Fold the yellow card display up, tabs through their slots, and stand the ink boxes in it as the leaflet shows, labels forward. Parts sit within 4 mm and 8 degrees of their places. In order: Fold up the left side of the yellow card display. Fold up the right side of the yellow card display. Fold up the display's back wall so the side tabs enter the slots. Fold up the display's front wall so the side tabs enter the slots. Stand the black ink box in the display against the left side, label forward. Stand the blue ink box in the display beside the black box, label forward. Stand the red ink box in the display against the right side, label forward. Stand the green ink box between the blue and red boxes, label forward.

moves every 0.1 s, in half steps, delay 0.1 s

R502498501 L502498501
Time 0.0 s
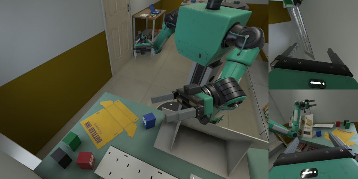C542 R518605448512511401401502488110e554647570 L517573310403507478517457411110e603647362

R502494501 L502494501
R502482501e498484499 L503480499e500482500
R502466501e501466498 L503464499e500466500
R504452500e497456498 L503452502e498454499
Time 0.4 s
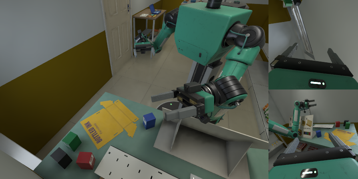C542 R517602448512511401401502488110e554646570 L517570310403507478517457411110e602645361

R504444500e488456497 L503446502e494452494
R502450501e491458499 L502450501e497454498
R502456501e496458500 L502456501e498458499
R502460501e500460500 L504460500e501460503
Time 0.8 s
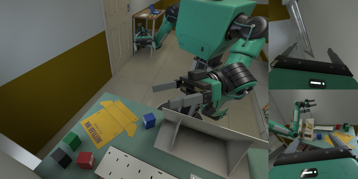C542 R517592448512511401401502488110e553636570 L517559310403507478517457411110e602635361

R502460501e501460498 L504458500e502460501
R503466499e505460499 L502466501e504464505
R503480499e508472498 L502480501e505476508
hold
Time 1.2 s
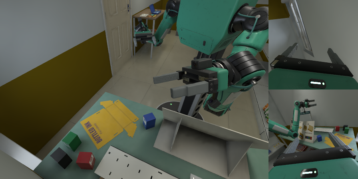C542 R518585448512511401401502488110e553627570 L517552310403507478517457411110e602626361

hold
R502498501
hold
hold
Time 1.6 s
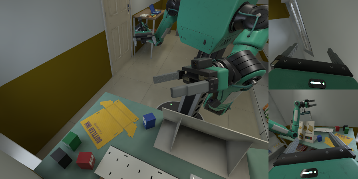C542 R517584448512511401401502488110e554626570 L517552310403507478517457411110e603625362

B500498502
B501493507
B503486515
B505478523
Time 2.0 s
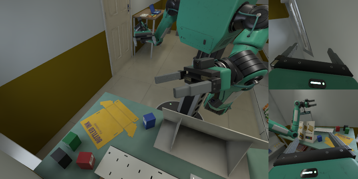C542 R517584448513511401401502487110e553626570 L518551309403507477518457411110e603625362

B507471530
B508465537
B510459544
B511453550
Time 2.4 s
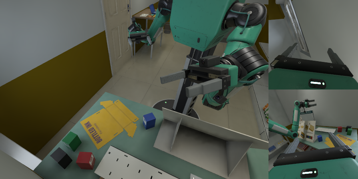C542 R511584447521511403402502479110e535626572 L523551309405507468526457413110e603625370

B513448555
B514443560
B516439564
B517436569
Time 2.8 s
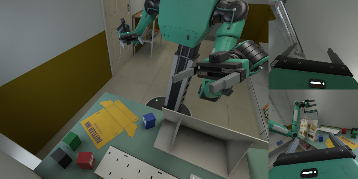C542 R497584444539511409408502461110e503626572 L535551311413507451542457420110e603625383

B518434571
B518431573
B518431574
B518431574
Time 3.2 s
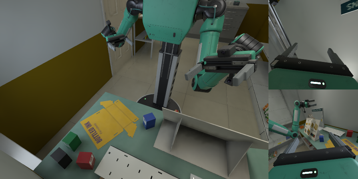C542 R482584438558511419419502442110e461626564 L548551316426507434558457431110e599625401

B518431574
B518432573
B518434570
B517436567
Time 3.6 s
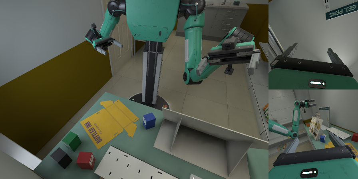C542 R469584428574511434434502425110e420626546 L560551324442507419572457445110e591625418

B516439565
B514444560
B513449555
B511453550
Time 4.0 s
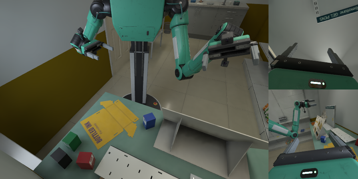C542 R459584417586511449449502414110e389626523 L569551332458507409581457460110e581625431

B510459543
B508466536
B506472530
B504478523
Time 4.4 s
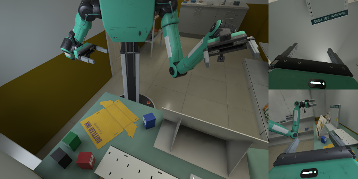C542 R455584410591511459459502409110e370626504 L573551338469507405585457469110e573625438

B503486515
B502493507
hold
hold
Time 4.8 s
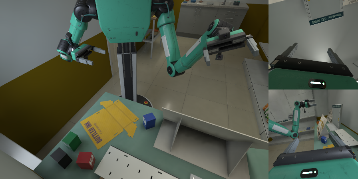C542 R453584407593511464464502407110e364626497 L575551341474507404586457474110e570625441

hold
hold
hold
hold
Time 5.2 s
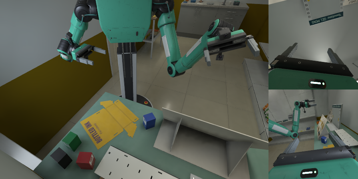C542 R454584407593511464463502407110e364626497 L575551341474507404586457473110e570625441

hold
hold
R516510499516492497493 L486500503495512482497
R534526496536484496477 L468502502490526461491
R553544491556476503500 L452506501483540441500
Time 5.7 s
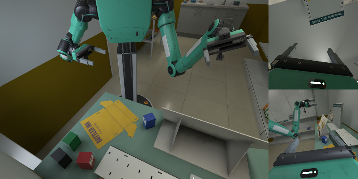C542 R455585407594512467466507406104e363626495 L574551341471507405583452471107e572625441

R567560490573470514483 L440508503476552427493
R569572492578476530500e500484354 L434512504470558422500
R562582493575486548484e516480353 L432514506466562422493
R547588491565500564500e528476361 L433514508460562424500e543452474
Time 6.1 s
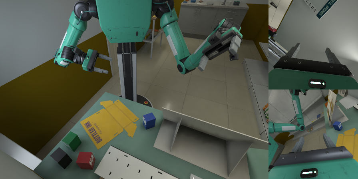C542 R468598404595531494479550416070e362624470 L561554341445514418536415461094e588619443

R533592486552516575486e541476370 L435518508458564426493e528452465
R517592477536532580500e550482389 L433522508454564429500
R504586466520546577500 L435524508454566433491
R492578458504558574500 L435526508451568437500
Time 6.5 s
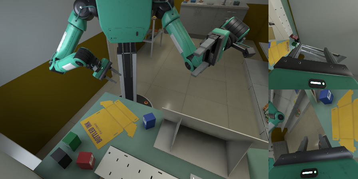C542 R476618400567574507441559444040e370619443 L547558341424530442470405489080e596609436

R483570451490564568500 L435528508449570439491
R475556447479566557500e536472436 L435534508449572443500
R471544446473562549500e514446425 L436538506451576447489
R472528456474548535500e508448436 L436544504451578449500
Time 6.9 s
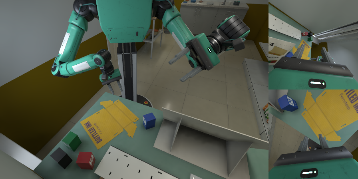C542 R473634389522596482403518481040e381616429 L533565342420551469441434546062e595599427

R481514473481530519500e506466460 L436548504451578453488
R491504489490516507500e503482480 L434554506452582455500
L434560506456584458484
L436570502458586462500
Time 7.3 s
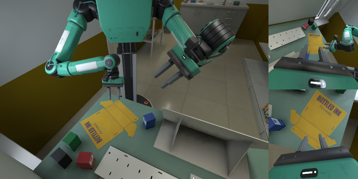C542 R469638382499594466400500505040e382608419 L521575342428569490461473588039e588590416

R500500504500498500500 L436582500462588466485
L440590501468582470500
L444596501473574474494
L452602501479562479500
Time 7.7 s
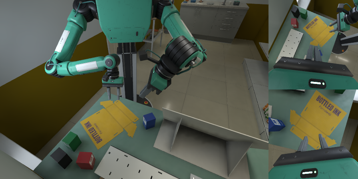C542 R469638382498594466400500506040e382608419 L505594342453588508529506596006e577585409

L460606500485552483500
L470610500489540487500
L478612501490530491500
L486606503494520496500
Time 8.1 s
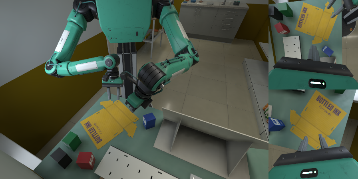C542 R469638382498594466400500506040e382608419 L496618342470594514565510575000e567587407

L492594502496512498500
L496568502496506498500
L500540502
L500516504
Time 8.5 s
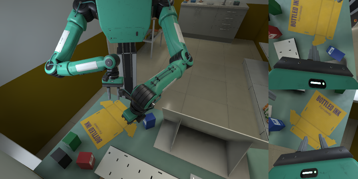C542 R469638382498594466400500506040e382608419 L493638341474596514573510567000e562593409

L500502504500500500500
hold
hold
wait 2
R502496504 L502496504
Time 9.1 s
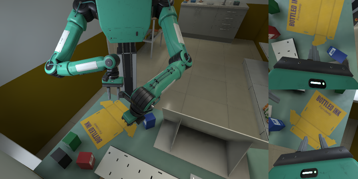C542 R469638382498594466400500506040e382608419 L493640341474596514573510567000e562594410

L502494504
hold
hold
hold
R500518502e494492496 L506514496494500492500
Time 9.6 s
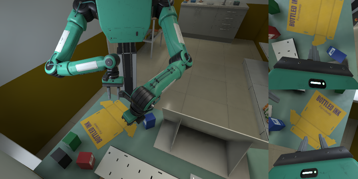C542 R469638382498594466400500506040e382608419 L493640342474596514573510567000e562594410

R498538502e486486493 L511532491487500481500
R492562502500502500500e486498507 L513552485478500471500
R492582504e491516522 L517566479470500462500
R492590506500502500500e494524528 L517576479470502460500
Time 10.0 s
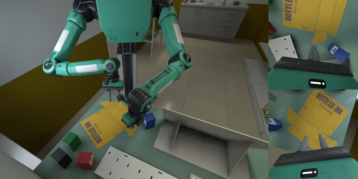C542 R468646382498594466400500506040e380607419 L495647339487599505574507567000e561594410

R494582504e497522524 L517578481476502467500
R496558502 L511562489485500479500
R498536504 L506546498492500492500
R500528506 L502532502496500498500
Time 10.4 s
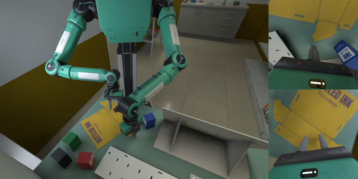C542 R467663382497594466400500507040e379612424 L498663335510599488576500565000e555597410

R502526506 L502524504
R502522506 L496510508
L493508512
L493502512
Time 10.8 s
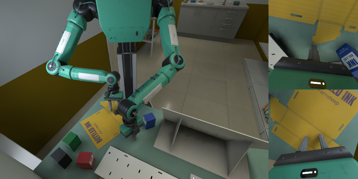C542 R467666382498593465400500507040e379612426 L498667335512598486576501565000e553598411

L493494510
L493482512498500498500
L491468514488500491500
L487460517473500476500
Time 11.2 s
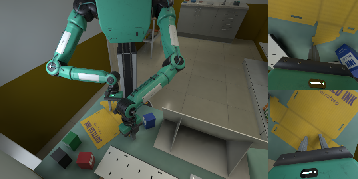C542 R467666382498594465400500507040e379613426 L498665336513598484575500566000e554598411

L485456515468502470500
L496480502494502494500
L511510487527500524500
L515532485536498532500
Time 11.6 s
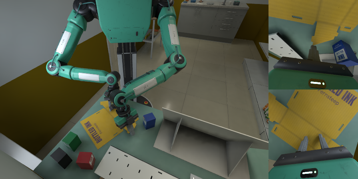C542 R467666383498594465400500508040e379613426 L496659337526591469576500565000e555597410

L511540491532500530500
L502534500521500519500
L502524502511500511500
L496512508506500506500
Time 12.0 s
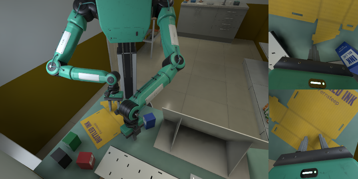C542 R467666383498594465400500508040e379613426 L498666335508599490575500566000e553598410

L493504512504500504500
L493492512508500506500
L493476512513500511500
L487462513519500517500
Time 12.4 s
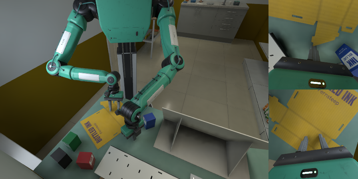C542 R467666383498594465400500508040e379613426 L498667336503600496575500566000e553598411

L481456521523502519500
L474458529525502521500
L470464536525498521500e496494496
L468474542523486517500e500504502
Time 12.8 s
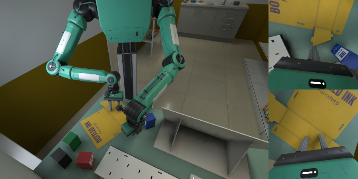C542 R467666383498594465400500508040e379613426 L495658339490599512576500565000e553596409

L472478542521470511500e504514508
L472486545522444503500e509526519
L469492546520422493500
L469504548523410489500
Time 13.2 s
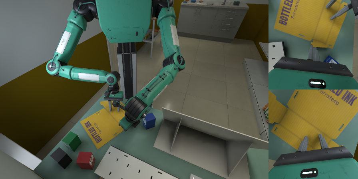C542 R467666383498594465400500508040e379613426 L488654348477594523558495581000e555599412

L470512544525404487500
L472524541527402487500
L472530537529404490500
L478534529529408490500
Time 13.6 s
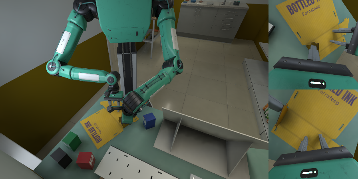C542 R467666383498594465400500508040e379613426 L481656358469593521491476597000e556609419

L483536521527418489500
L489538515516448493500
L495534510
L500520504
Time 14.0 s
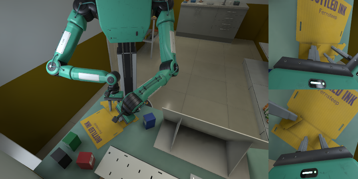C542 R467666383498594465400500508040e379613426 L477664363464592518440463571000e554617427

L500512504
L500496504496500500500
L502476504492500500500
L512450499480498501500
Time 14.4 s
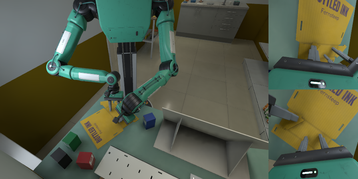C542 R467666383498594465400500508040e379612426 L477664363464592516439464570000e554618427

L525434491470494500500
L537436486464494500500
L539446482466496500540
L533468482476500499540
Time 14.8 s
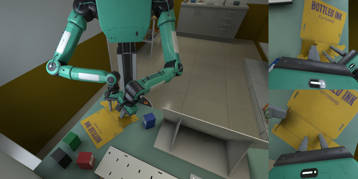C542 R467666383498594465400500508040e379613426 L481652361464593496436478574000e563619430

L523486485484502499540
L510496493492502500524
L504500498
hold
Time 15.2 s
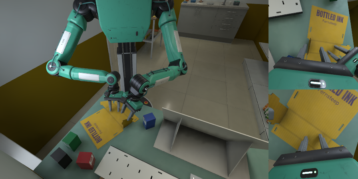C542 R467666383498594465400500508040e379613426 L486648359465592484436489576047e569619432

hold
hold
hold
L502502498
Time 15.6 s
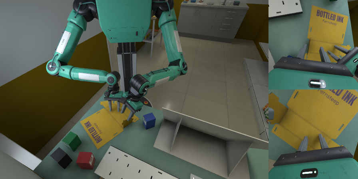C542 R467666383498594465400500508040e379613426 L486648358465592484436489576047e569619432

hold
hold
hold
L502522494494500496495
L503544486488498491468
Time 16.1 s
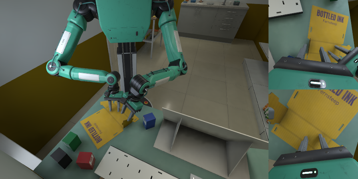C542 R467666383498594465400500508040e379613426 L486648358465592484436489576047e569619432

L503548484487498489500
L503538486488498491500
L502522494
L502508498498500498485
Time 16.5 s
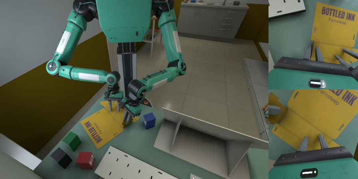C542 R467666383498594465400500508040e379613426 L487657355471593476435499576015e568620433

hold
R502518504
R500504506 L502502498
R495486510504496502487 L502504498
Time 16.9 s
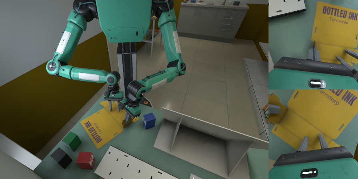C542 R467666383498594465400500508040e379613426 L487658355472593475435500576001e568620433

R475466525508486504500
R452454537512472507482
R435464554518456507500 L500504504
R424480562524442509490
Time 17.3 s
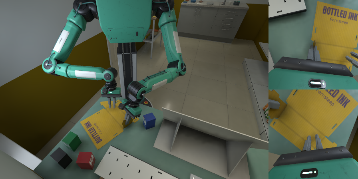C542 R461660387498595470400497497009e372608426 L487658354471593475435500576001e568620433

R420496566526436507500
R420508566524436505500 L500504502498500502500
R426512562520444503500 L502498504496500506500
R435514554516456501500 L506490506491500512500
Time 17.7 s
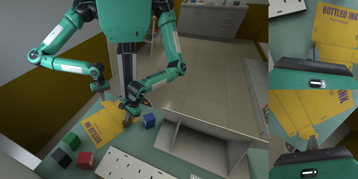C542 R445659401503599486412496453000e354596432 L487658354472592474435501576001e568620433

R462520534510474501500 L508486508487500515500
R487526513504490500500 L508484508487500515500
R502526500502498502500 L508488506489500513500
R508520494504500502500e515508485 L506490504491500510500
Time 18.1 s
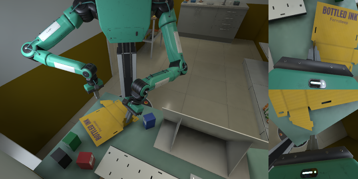C542 R435663408505600494425500434000e346590438 L488656356463587468435501576001e573623439

R513510491
R515502487
R511490489498502500500 L498504498506500494500
R506480492496500498500 L494512496513500487500
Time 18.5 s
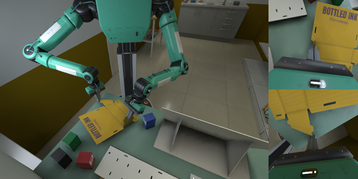C542 R438666406504600496425500434000e349592435 L488655356460585465435501576001e575624441

R511470491492500494500 L492518496515500483500
R515464487488500491500 L492520498515500483500
R521462479483500487500 L494514500509500488500
R528464473479502481500 L498514502
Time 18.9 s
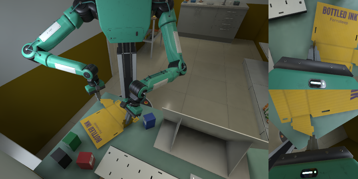C542 R440660403507599491424500434000e348590435 L487658354470592473435501576001e569621434

R536472470481514479500
R540478468485530479500
R542486464493556480500
R542494462503578480500e541548488
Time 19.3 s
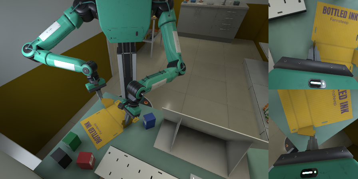C542 R446654397519595476418503443000e348591437 L487658354472593474435502576001e567620433

R542504462507590478500e551556489
R542512464507596474500
R538522468508598472500
R532528470508596470500
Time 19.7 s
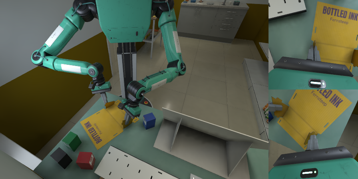C542 R454654389518593469402517495000e358603436 L487658354472593474435502576001e567620433

R525534475506592472500
R519536481505584474500e550558529
R513536489503550484500
R508532494500518496500
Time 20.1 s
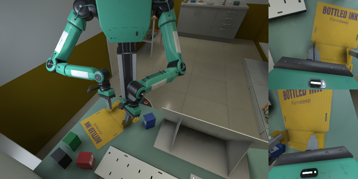C542 R461662382513592463433536565000e369618442 L487658354472592474435502576001e567620433

R504520498
hold
hold
hold
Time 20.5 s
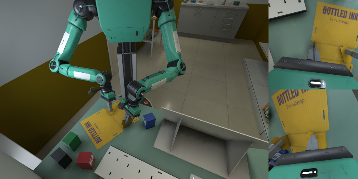C542 R461664381512591461440538570000e371620443 L486658354472592474435502576001e567620433

hold
hold
hold
R504514500
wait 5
R504512500
R504496500502498502500
R504476502504500506500
R501450512509500513500
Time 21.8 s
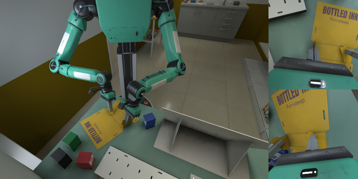C542 R461664381511592463439536571000e372620442 L487658354472593474435502576001e567620433

R497434524515502517500e519484455
R492434536517502521500e513468441
R488442541517502521540e506456436
R486464535513498517540e499460452
